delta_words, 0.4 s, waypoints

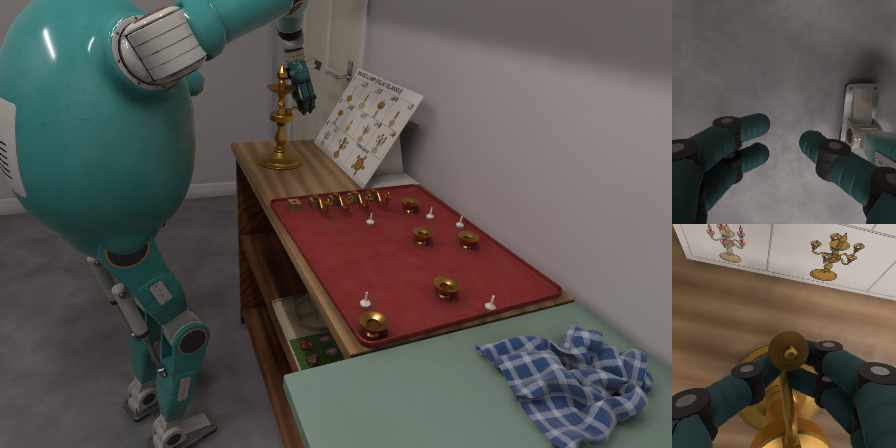R -71 332 1358, 23 97 3, 57 -11 -81, 3, tips 0 -10 145, 12 10 146, -12 10 146. L -602 887 1285, 1 100 1, 70 0 -71, 20, tips 0 19 146, 12 -18 147, -12 -18 147. Base. Camera 1314, 4 48 88, 100 -8 0

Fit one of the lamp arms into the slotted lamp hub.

R right 0 tipaway 0 open 9t500495501i500505500m500505500 L open 1t500500500i500500500m500500500 B500500500
